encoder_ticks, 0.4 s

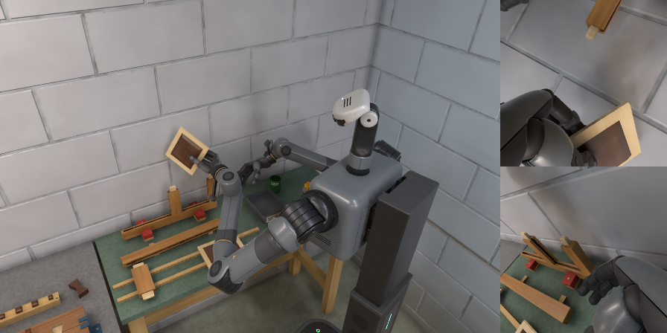R joints 21 33 -24 111 64 -65 62, 554 -26 185, -29 81 -51, 93 11 -35, 62, tips 17 7 124, 27 86 124, 6 86 125, -16 86 121. L joints 23 42 -38 112 -33 -40 -36, 661 153 346, 89 38 26, -45 84 30, 6, tips 16 -34 124, 24 -57 126, 6 -57 124, -13 -55 121. Torso joints 720. Base. Camera -375 874 1180, 58 -58 -58, -71 -71 0
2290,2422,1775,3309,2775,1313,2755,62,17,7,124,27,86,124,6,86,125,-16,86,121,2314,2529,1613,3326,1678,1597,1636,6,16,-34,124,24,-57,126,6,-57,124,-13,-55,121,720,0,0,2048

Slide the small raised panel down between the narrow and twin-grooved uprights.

2290,2422,1775,3309,2775,1313,2755,62,17,7,124,27,86,124,6,86,125,-16,86,121,2352,2456,1642,3324,1789,1472,1672,0,22,-74,103,22,-30,112,6,-49,121,-12,-47,117,720,0,0,2048
